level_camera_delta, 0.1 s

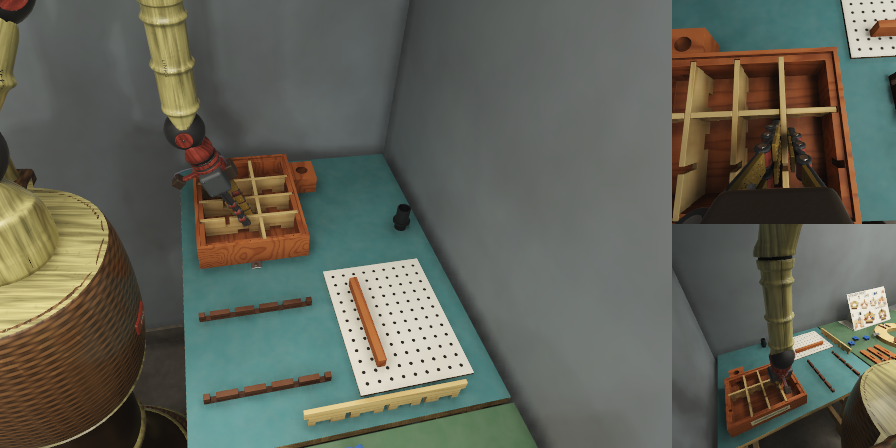R -163 818 885, 37 92 9, 24 0 -97, 8. Base. Camera 1743, 5 68 73, 100 -8 0

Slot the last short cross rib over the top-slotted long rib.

R499505500500500500492 B500500500
